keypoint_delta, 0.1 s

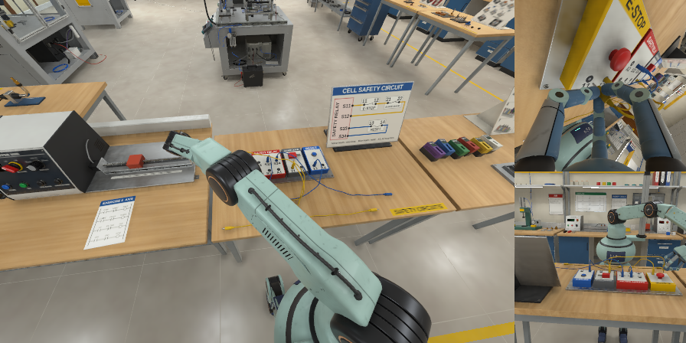R -120 628 469, 69 72 9, 71 -69 8, 7, tips 0 -9 142, 12 4 144, -12 4 143. Base. Camera 716, 0 81 58, 100 0 0

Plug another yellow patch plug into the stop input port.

R497507501506494502496503500t500501500i491498496m508499497 B500500500
